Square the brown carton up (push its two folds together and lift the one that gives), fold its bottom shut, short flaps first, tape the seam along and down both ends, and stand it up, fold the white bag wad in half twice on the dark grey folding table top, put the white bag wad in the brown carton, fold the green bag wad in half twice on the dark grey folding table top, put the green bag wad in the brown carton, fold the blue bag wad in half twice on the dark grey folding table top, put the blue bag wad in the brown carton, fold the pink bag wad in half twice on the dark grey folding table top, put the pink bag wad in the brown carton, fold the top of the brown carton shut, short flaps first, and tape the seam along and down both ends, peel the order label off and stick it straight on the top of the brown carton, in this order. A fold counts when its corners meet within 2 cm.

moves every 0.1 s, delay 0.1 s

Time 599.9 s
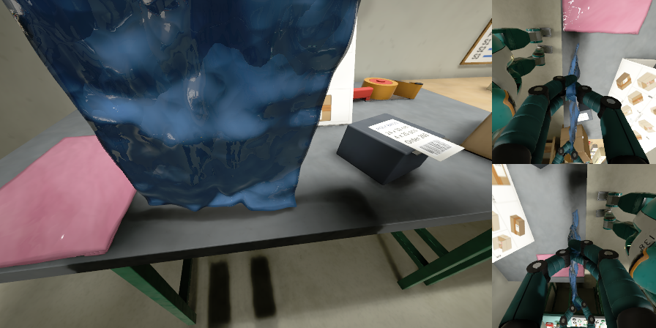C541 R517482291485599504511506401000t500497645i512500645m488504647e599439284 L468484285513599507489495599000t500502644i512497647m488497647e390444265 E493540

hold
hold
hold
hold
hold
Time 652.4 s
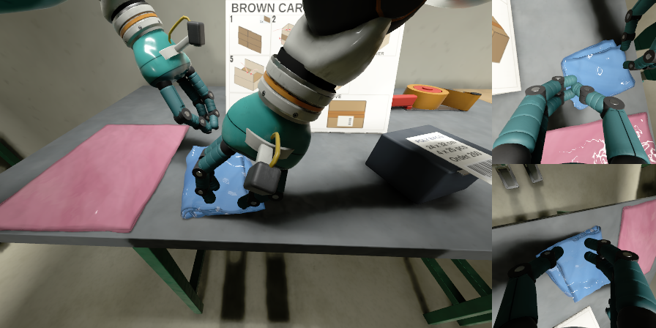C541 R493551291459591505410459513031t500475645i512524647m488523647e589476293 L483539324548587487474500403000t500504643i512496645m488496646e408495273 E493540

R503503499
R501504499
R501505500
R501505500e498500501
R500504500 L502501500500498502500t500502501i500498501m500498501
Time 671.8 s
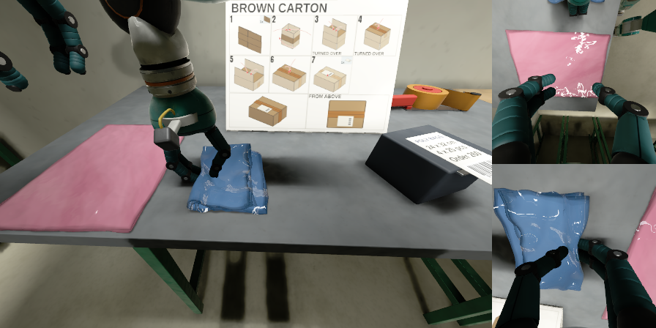C541 R480557309510600501401510493012t500483646i512511647m488513647e544470298 L438513311500600500495500400055t500537645i512465646m488464647e384469263 E493540

R503503500i500494499m500493499
R503503500t500501500i500493499m500493499
R503502500i500493499m500493499
R503503500t500501500m500493499
R503503501t500505498i500495498m500495498
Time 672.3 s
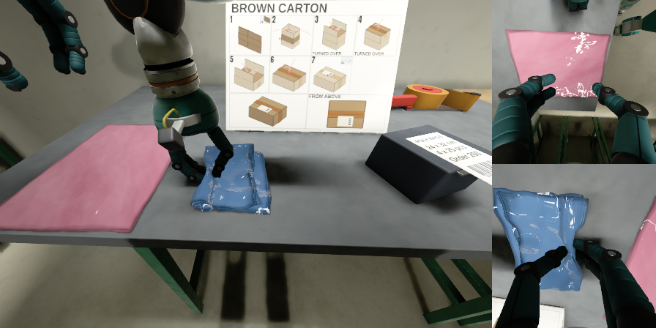C541 R481557309510600501401510493007t500482646i512505648m488506647e544470298 L438513311500600500495500400055t500537645i512465646m488464647e384469263 E493540

R503503501t500516494i500488494m500488494
R503502500t500525488i500482489m500482490
R502502500t500527486i500480488m500480488
Rt500525487m500481489
hold
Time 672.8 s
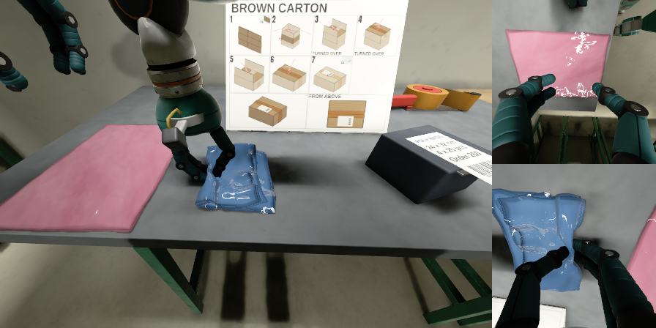C541 R482557309510600501401510493000t500485644i512501646m488503646e545470298 L438513311500600500495500400055t500537645i512465646m488464647e384469262 E493540

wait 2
R502492500
R503483500500501500500
R504474500500503501500
R505468499500506502500
R506460500501509502500
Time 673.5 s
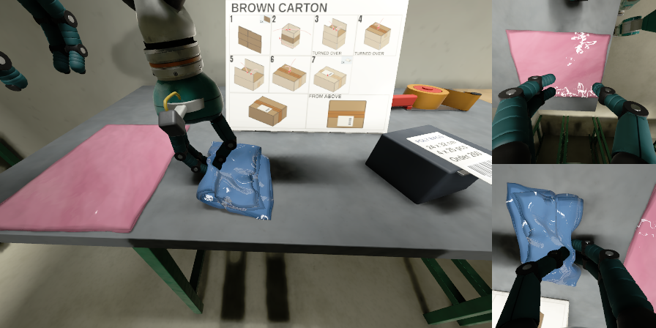C541 R483550309509600501401509495000t500486644i512501646m488502645e548466299 L438512311500600500495500400055t500537645i512465646m488464647e384469262 E493540

R507456499501511502500m500483491e515471501
R506454499501512502500e515470499
R506455500501512503500e515473498
R507455501501512503500e516474497
R509456501501512502500e516475496
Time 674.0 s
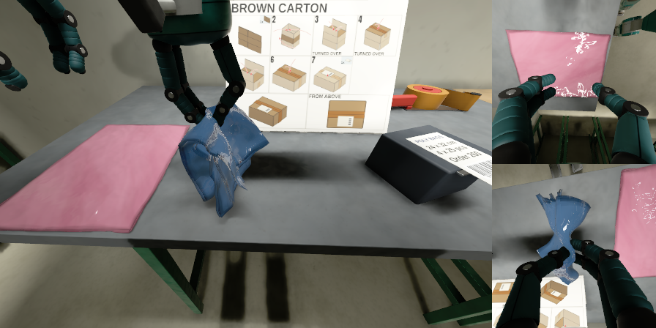C541 R486527309505600502401505515000t500487644i512501646m488500645e557452298 L438512311500600500495500400055t500537645i512465646m488464647e384469262 E493540

R513455504501514502500e519475495
R517454507502516503500e523475493
R521454510502518504500e527476491
R524453512502519504500e528476489
R526455513502519504500e527477488
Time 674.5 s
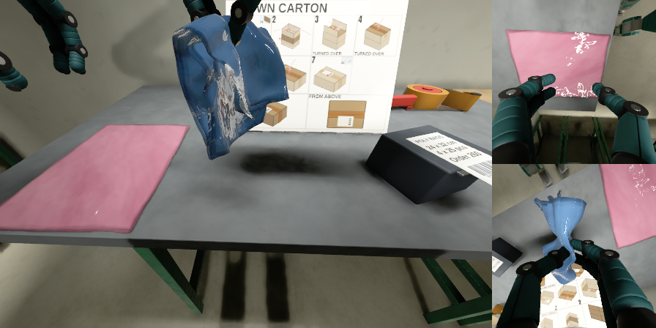C541 R494502312500600505409498542000t500487644i512501646m488500645e568438295 L438512311500600500495500400055t500537645i512465646m488464647e384469262 E493540

R527456513502519504500
R530460512502519504500
R533467509502518504500
R536477506501513502500
R538485503500508501500
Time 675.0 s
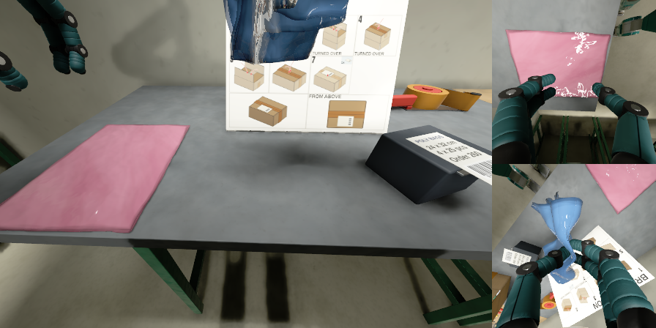C541 R510480318494599510430489571000t500487644i512501646m488500645e584428287 L438513311500600500495500400055t500537645i512465646m488464647e384469262 E493540

R541492501501506501500
R544497500501506501500e537501480
R546500499500507501500e537503478
R546501498500507501500e535503476 L500500500
R546501498501506501500
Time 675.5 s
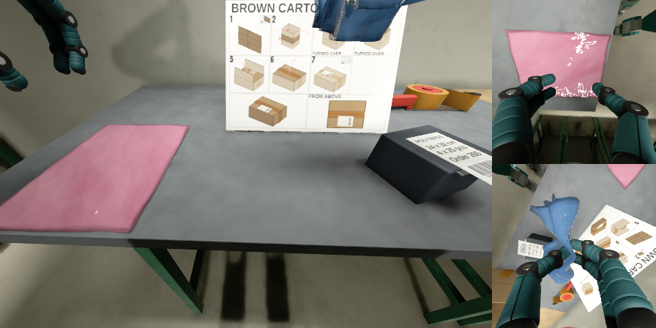C541 R533475319493599512441486579000t500487644i512501646m488500645e603429277 L438513311500600500495500400055t500537645i512465646m488464647e384469262 E493540

R546500498501506501500
R546500498500506501500
R546500498500507501500
R546500498501507501500
R543500498501506501500
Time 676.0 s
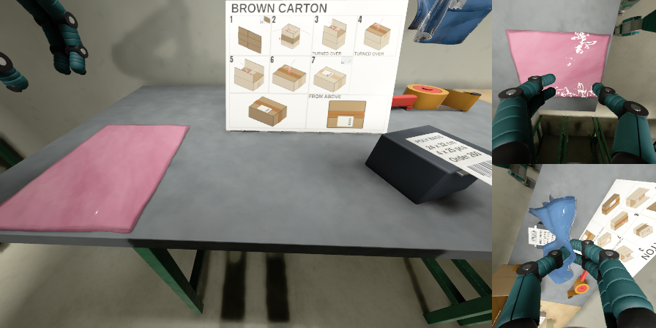C541 R558475317492599515451483586000t500487644i512501646m488500645e620432262 L438513311500600500495500400055t500537645i512465646m488464647e384469262 E493540

R526500499
R508500500
R500500500
hold
hold
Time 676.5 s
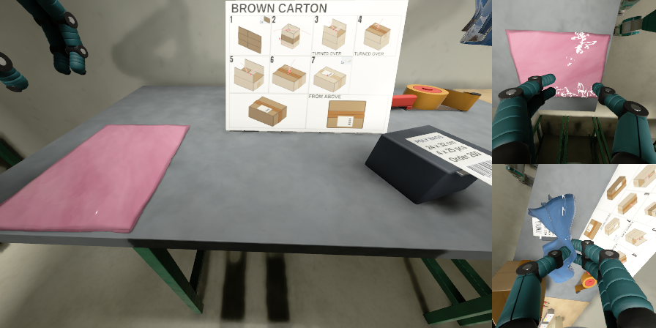C541 R570475317492598516456482588000t500487644i512501646m488500645e626434254 L438513311500600500495500400055t500537645i512465646m488464647e384469262 E493540

R500500500
hold
B500498500
B500495499
B499491497
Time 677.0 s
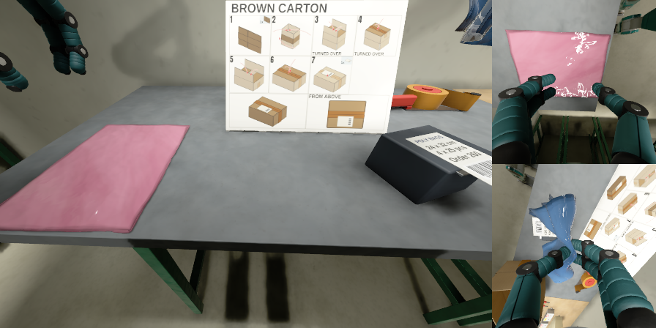C541 R570475317492598516456482588000t500487644i512501646m488500645e626434254 L438513311500600500495500400055t500537645i512465646m488464647e384469262 E493540

B499487496
B499483496
B498480495
B498477494
B498475493
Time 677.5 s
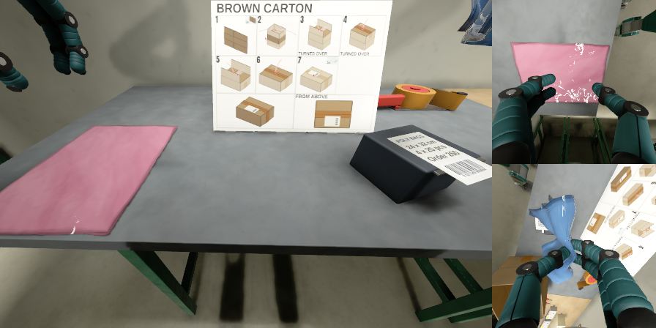C541 R570475317492598516456482588000t500487644i512501646m488500645e627434254 L438513311500600500495500400055t500537645i512465646m488464647e385469263 E493540

B498472493
B497469492
B497467491
B497465491
B497464491
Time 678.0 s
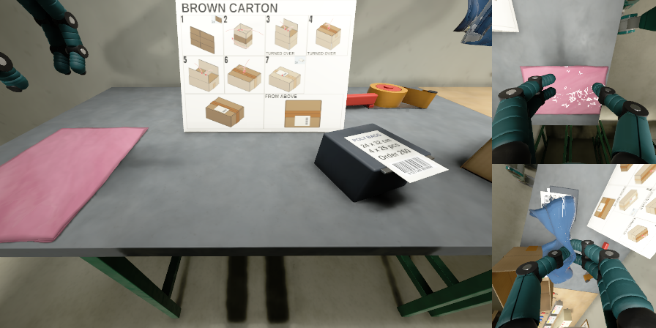C541 R570475317492598516456482588000t500487644i512501646m488500645e626434254 L438513311500600500495500400055t500537645i512465646m488464647e384469262 E493540

B497462490
B497462490
B496461490
B496461490
B497462490
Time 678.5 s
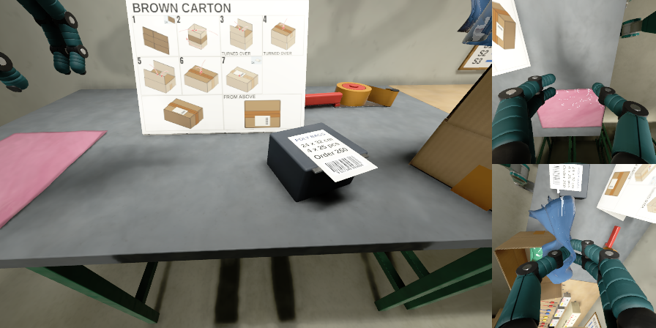C541 R570476317492598516456482588000t500487644i512501646m488500645e625434254 L438513311500600500495500400055t500537645i512465646m488464647e384469262 E493540

B497463490
B497464490
B497465491
B497466491
B497468492
